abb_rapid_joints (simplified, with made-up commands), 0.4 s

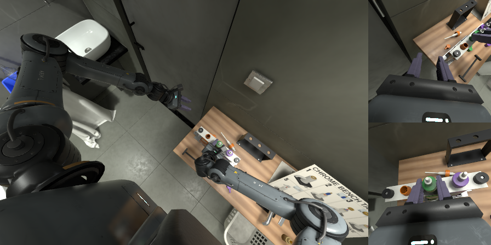R joints 62 17 -121 103 -13 -84 -46, 424 -25 1053, 77 -2 -63, -3 -100 0, 34. L joints 68 69 -113 109 -5 -2 -115, 468 239 1114, 47 -57 -67, -77 -64 0, 38. Torso joints 710. Base. Camera 200 34 1815, 24 21 -95, 66 -76 0
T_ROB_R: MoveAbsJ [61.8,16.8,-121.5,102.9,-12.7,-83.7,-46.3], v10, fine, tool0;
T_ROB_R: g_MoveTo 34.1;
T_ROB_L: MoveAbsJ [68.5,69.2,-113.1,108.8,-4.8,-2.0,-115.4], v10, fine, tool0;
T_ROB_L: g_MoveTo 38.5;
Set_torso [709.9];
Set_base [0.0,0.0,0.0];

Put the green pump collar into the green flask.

T_ROB_R: MoveAbsJ [61.8,15.9,-122.9,101.4,-12.1,-82.9,-45.5], v30, fine, tool0;
T_ROB_R: g_MoveTo 26.5;
Set_base [0.1,0.0,0.0];
